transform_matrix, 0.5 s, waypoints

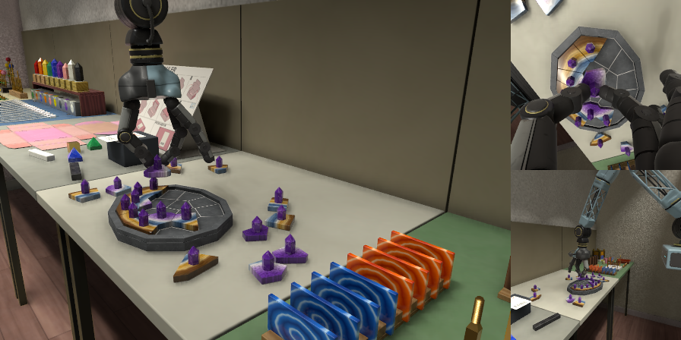R 659 53 968, 4 -2 -100, 90 -44 4, 10, tips 0 -19 175, 30 98 175, 0 14 178, -30 97 176. Base. Camera 278 -646 1171, 65 70 -29, 74 -68 1
matrix: 0.440 0.897 0.040 0.659 0.898 -0.440 -0.020 0.053 -0.001 0.045 -0.999 0.968; gripper: 0.010; thumb: 0.000 -0.019 0.175; index: 0.030 0.098 0.175; middle: 0.000 0.014 0.178; ring: -0.030 0.097 0.176
base: 0.000 0.000 0.000

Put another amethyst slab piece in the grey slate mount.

matrix: 0.507 0.861 0.035 0.663 0.862 -0.507 -0.026 -0.033 -0.005 0.043 -0.999 0.928; gripper: 0.000; thumb: 0.000 -0.007 0.170; index: 0.030 0.096 0.176; middle: 0.000 -0.008 0.168; ring: -0.030 0.094 0.177
